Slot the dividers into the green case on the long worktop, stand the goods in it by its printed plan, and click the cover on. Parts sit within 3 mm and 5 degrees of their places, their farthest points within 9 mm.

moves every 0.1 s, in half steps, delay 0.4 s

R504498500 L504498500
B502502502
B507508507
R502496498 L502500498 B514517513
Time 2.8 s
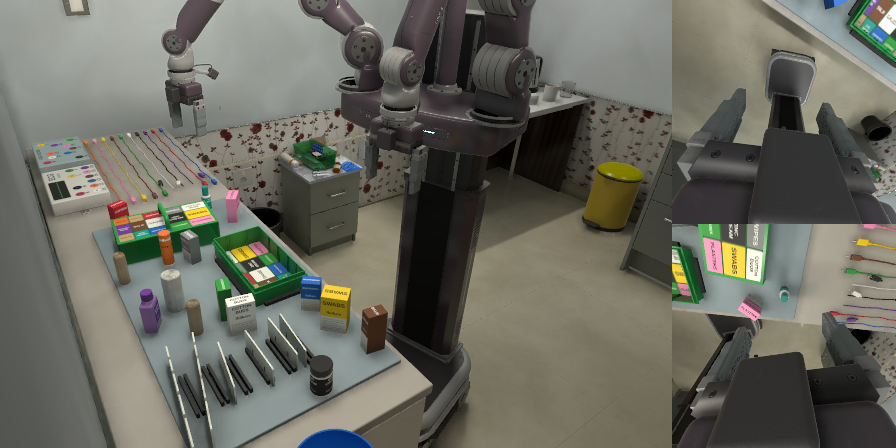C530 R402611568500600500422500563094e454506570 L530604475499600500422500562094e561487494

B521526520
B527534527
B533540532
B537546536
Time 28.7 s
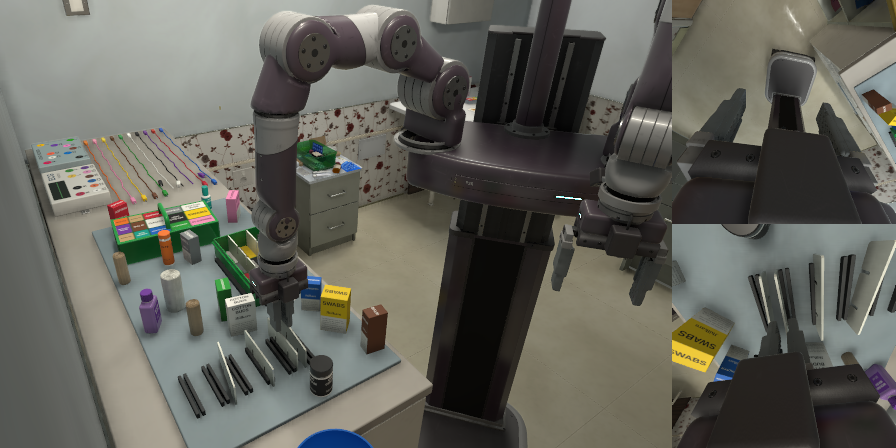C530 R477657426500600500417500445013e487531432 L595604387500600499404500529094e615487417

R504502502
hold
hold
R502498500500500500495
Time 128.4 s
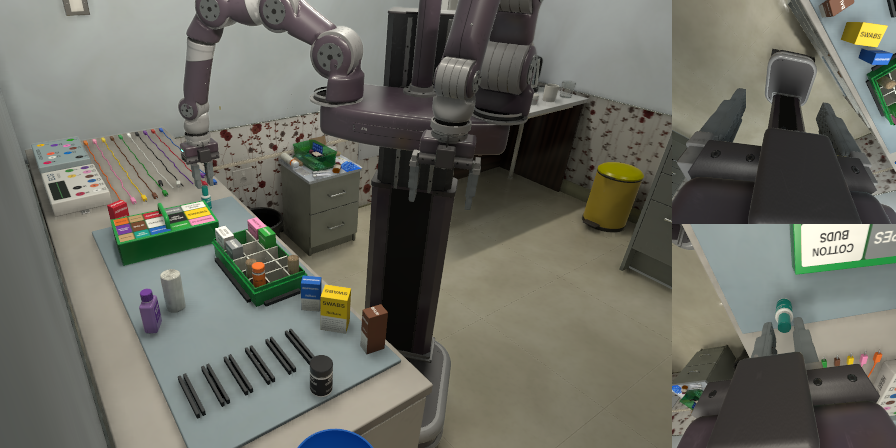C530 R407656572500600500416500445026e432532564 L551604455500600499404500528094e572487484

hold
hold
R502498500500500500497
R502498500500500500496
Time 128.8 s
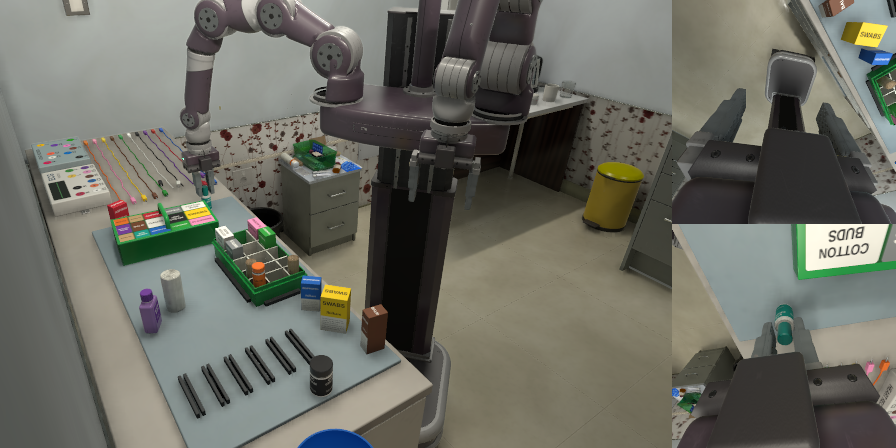C530 R407661572500600500416500445026e430537564 L551604455500600499404500528094e572487484

hold
R502498500500500500497
hold
R502498500500500500497
hold
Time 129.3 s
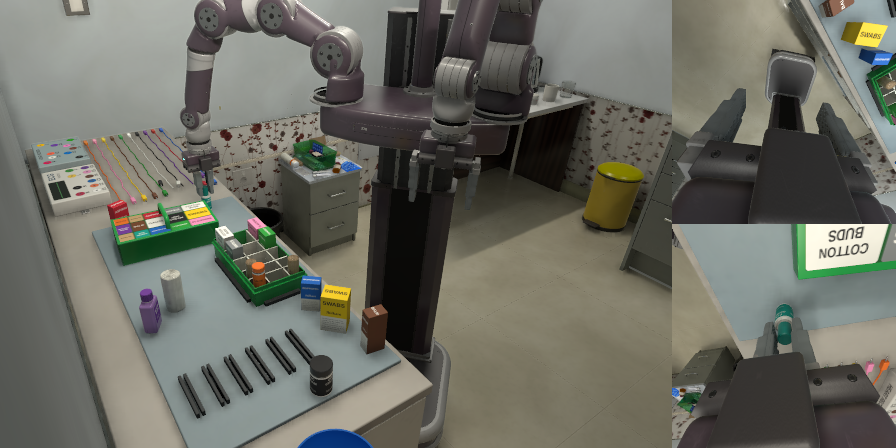C530 R407661572500600500416500445022e430537564 L551604455500600499404500528094e572487484

hold
hold
hold
hold
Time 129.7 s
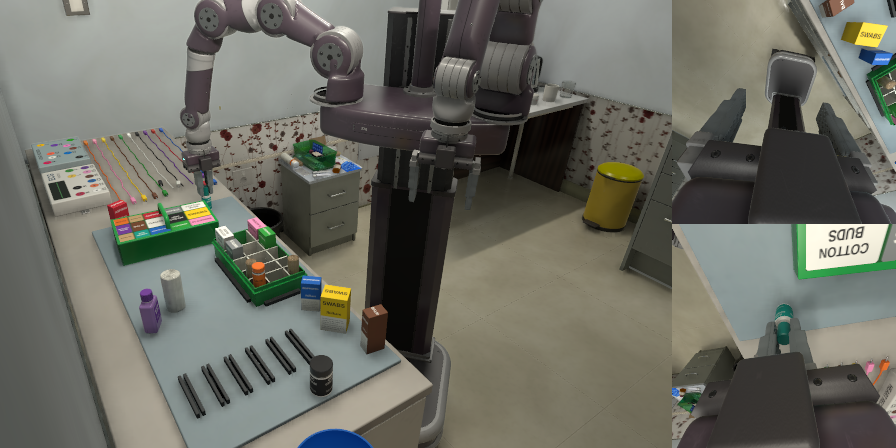C530 R407661572500600500416500445017e430537564 L551604455500600499404500528094e572487484

R500494500
R500486500
R502470498
R506452496
R513422485
R526402468
R550414439
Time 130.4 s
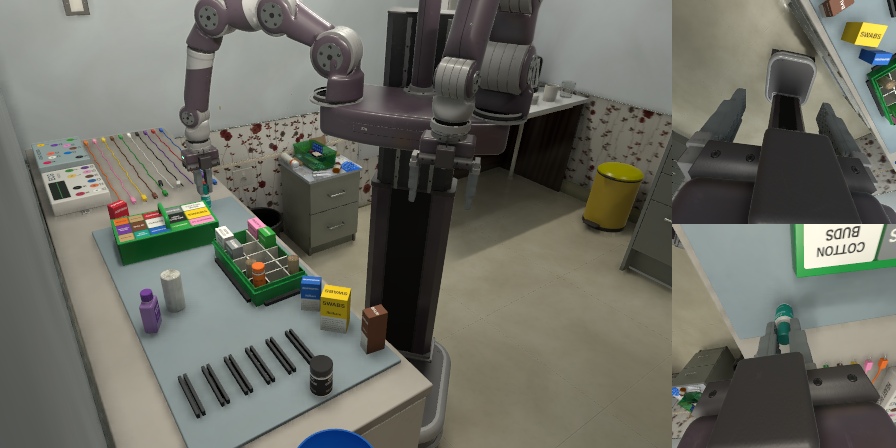C530 R407659572500600500416500445017e431536564 L551604455500600499404500528094e572487484

R570442417
R583468400
R588484394
R590492392
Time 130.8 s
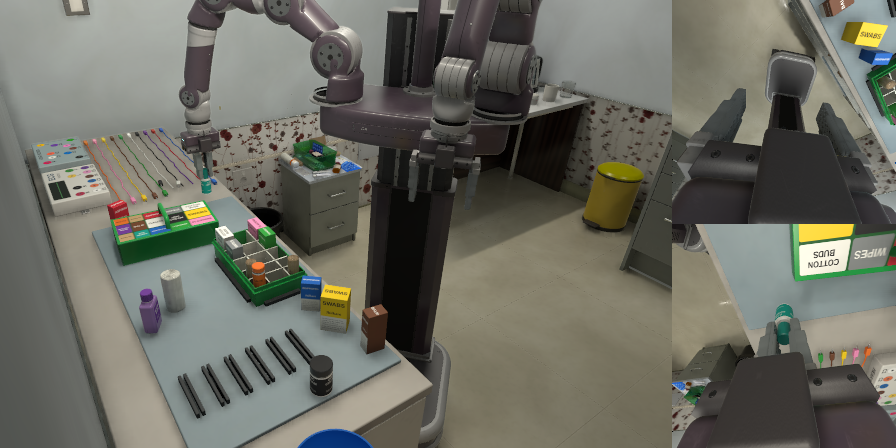C530 R410643567499600500416500445017e435522561 L551604455500600499404500528094e572487484

R590494392
R590494390
R590492392
R588490392
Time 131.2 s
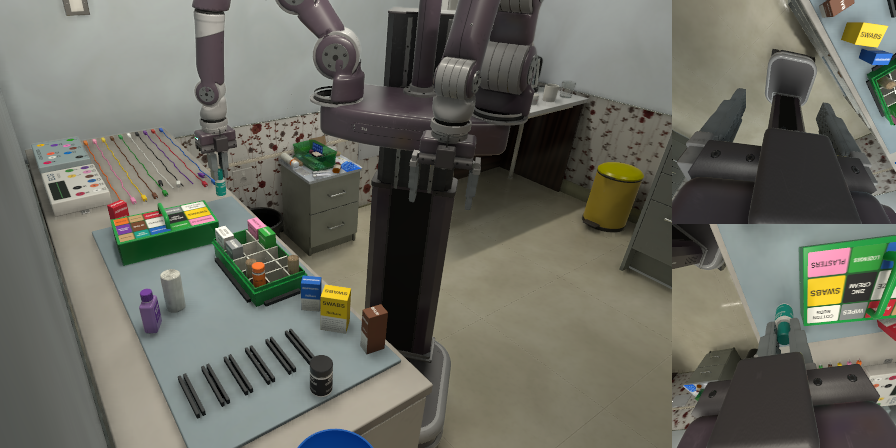C530 R427637546500600500416500445017e440511547 L551604455500600499404500528094e572487484

R588490392498500500500
R588492392
R590494394
R588496394
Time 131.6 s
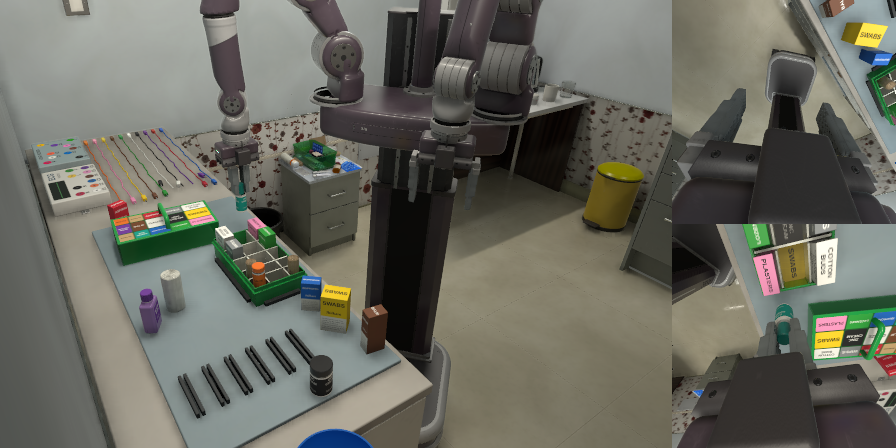C530 R444635524500600501416500445017e447508527 L551604455500600499404500528094e572487484

R581498401
R563506424
R542512451
R520510475
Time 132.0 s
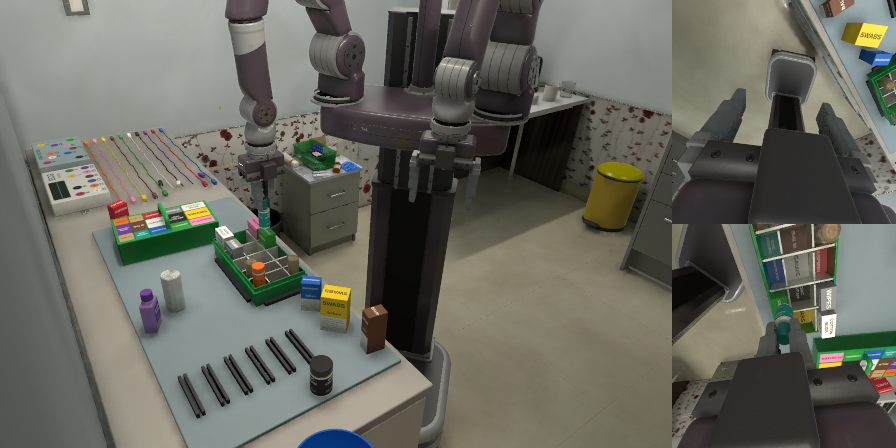C530 R462634501499600501416500445017e462507505 L551604455500600499404500528094e572487484

hold
hold
hold
hold
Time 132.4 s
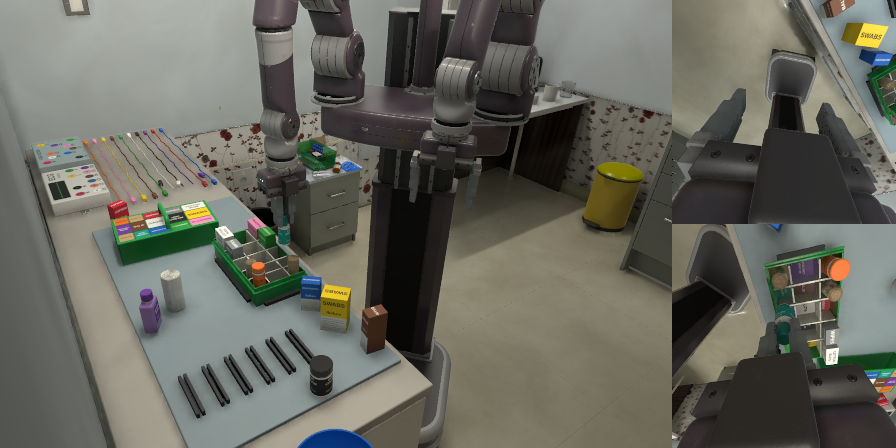C530 R473636487500600501416500445017e476508492 L552604455500600499404500528094e572487485

hold
R500518500
R500538502e484538471 Le500500502
R500546502
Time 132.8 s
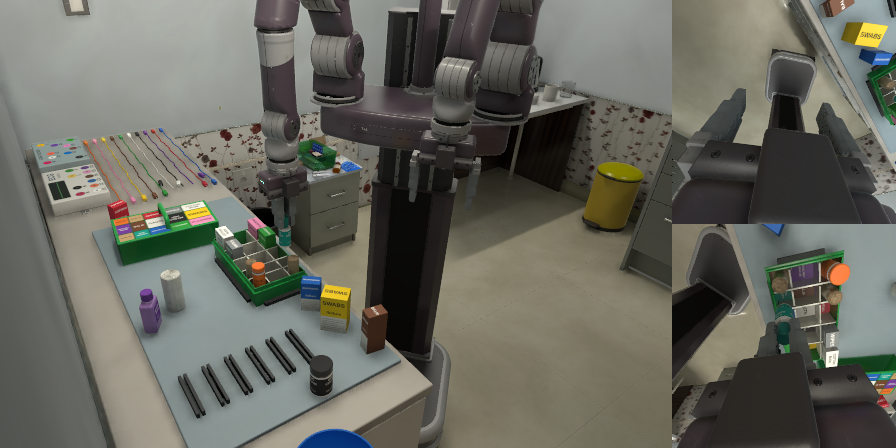C530 R473636486500600500416500445017e477509492 L551604455500600499404500528094e572487485

R502544502
R502538502
R502534502
R502542502
